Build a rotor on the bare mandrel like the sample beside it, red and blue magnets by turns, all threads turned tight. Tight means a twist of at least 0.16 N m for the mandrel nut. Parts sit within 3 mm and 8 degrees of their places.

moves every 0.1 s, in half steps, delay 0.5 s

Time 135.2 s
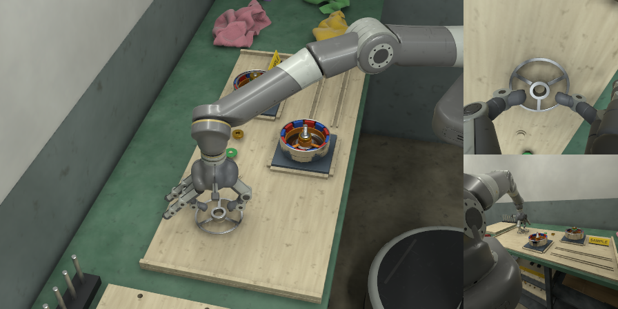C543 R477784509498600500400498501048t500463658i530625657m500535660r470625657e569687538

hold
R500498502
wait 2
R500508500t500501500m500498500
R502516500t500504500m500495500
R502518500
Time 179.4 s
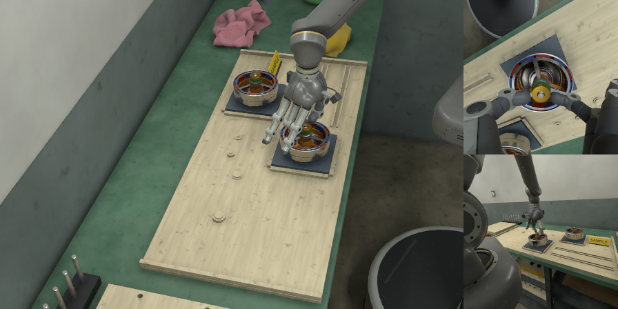C543 R537767568500600500437500422032t500471658i530622659m500527660r470625657e609629570

R500500500500394500500
R500500500500394500500
R500500500500404500500
R500498500500420500500
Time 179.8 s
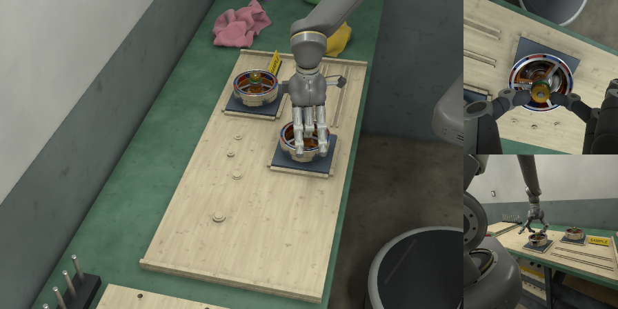C543 R538767568500600500514500401032t500471658i530622659m500527660r470625657e609630577

R500500500500442500500e500502510
R500500500500474500500
R500500500500494500500
hold
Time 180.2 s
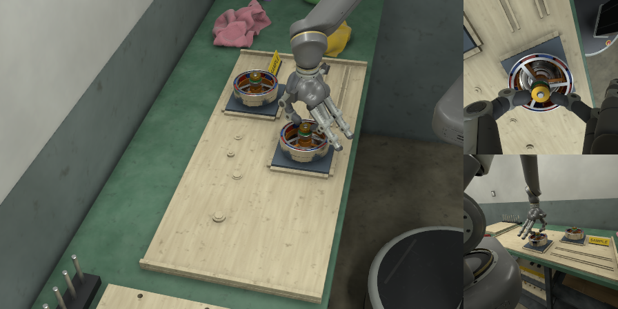C543 R538767568500600500582500442032t500471658i530622659m500527660r470625657e609632584

hold
Rt500507500i500502498m500493500
Rt500501500m500498500
Rt500505498i500500499m500492497r500498502
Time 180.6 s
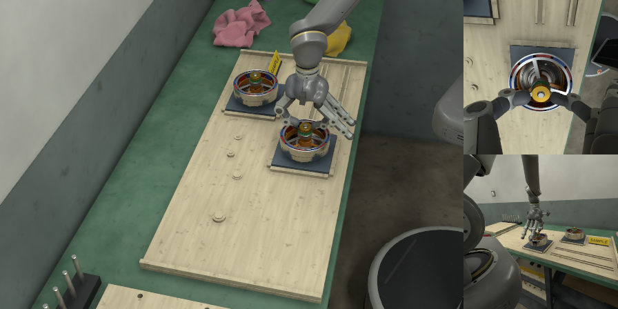C543 R537767568500600500597500474032t500471658i530622659m500527660r470625657e609632586

Rt500504500i500503497m500501500r500500499
Rt500500499m500497499r500500499
Rt500505497i500502498m500487494r500498502
Rt500510494i500498502m500479489r500496503
Rt500513493i500494505m500476487r500494505
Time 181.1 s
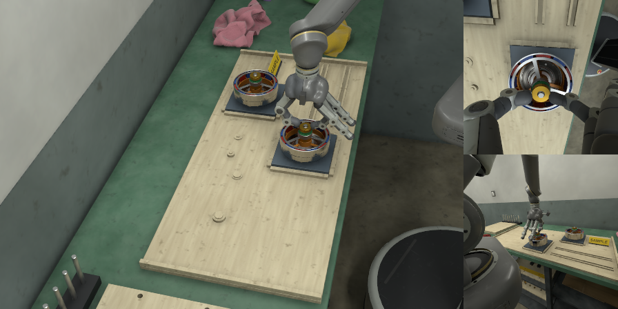C543 R537767568500600500597500474026t500474658i530622660m500524660r470625657e609632586

R500500500500514500500t500514493i500493505m500476487r500492506
R500500500500540500500i500493505r500492506
R500500500500566500500i500495504r500493505
R500500500500588500500i500494504r500494504
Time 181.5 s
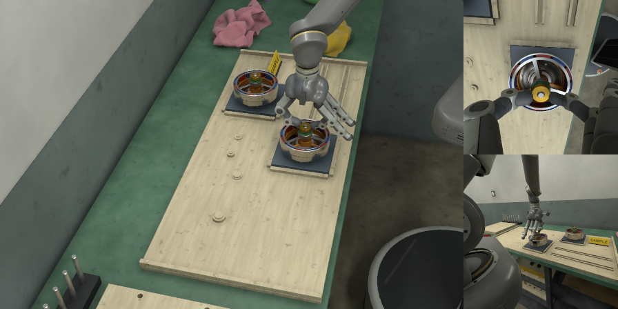C543 R537767568500600500596500474026t500474657i530620661m500523660r470620661e609632586

R500500500500602500500i500496503r500495503
R500500500500608500500i500499501
R500500500498610500500r500496502
R500500500498610500500r500496502
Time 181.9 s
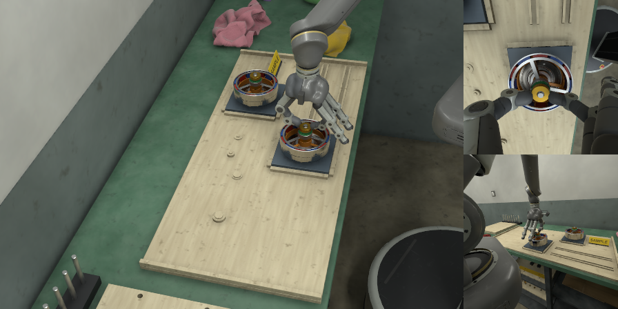C543 R538767568500600500592500460025t500474658i530612668m500523660r470613667e609632585

R500502500500610500500
R500502500500610500500m500476486r500496502
R500502500500610500500
R500502500500610500500r500496502
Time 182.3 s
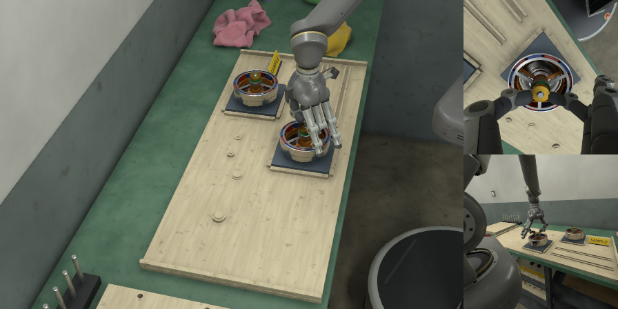C543 R537767568500600500540501408025t500474658i530606672m500523660r470606671e609630579

R500502500500610500500
R500502500498610500500e498500467
R500502500500610500500r500497501
R500502500500610500500
